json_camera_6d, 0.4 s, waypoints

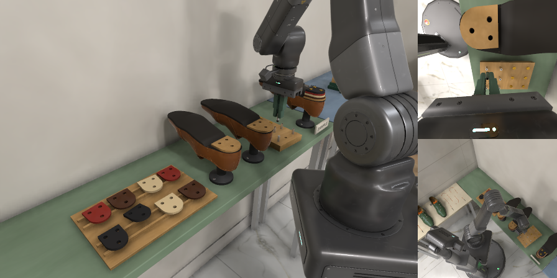R 222 -82 907, 1 86 51, -71 -36 61, 7. Camera 519, 0 -86 -50
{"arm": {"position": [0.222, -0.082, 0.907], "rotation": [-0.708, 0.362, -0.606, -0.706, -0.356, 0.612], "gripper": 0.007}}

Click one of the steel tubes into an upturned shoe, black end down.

{"arm": {"position": [0.167, -0.101, 0.849], "rotation": [-0.708, 0.358, -0.609, -0.706, -0.355, 0.613], "gripper": 0.000}}
